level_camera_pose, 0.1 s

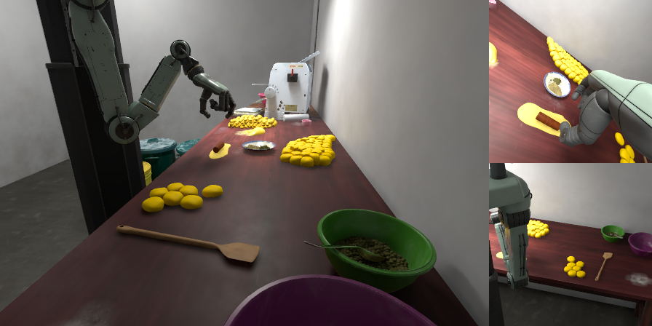R -105 175 1009, 0 100 0, 98 0 -22, 38, tips 20 17 139, 20 96 140, 8 53 89, -13 48 80. Camera 316, 0 34 94, 100 1 0
R474544502500600500598500478038t500500500i500500500m500500500r500500500

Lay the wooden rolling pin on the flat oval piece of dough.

done
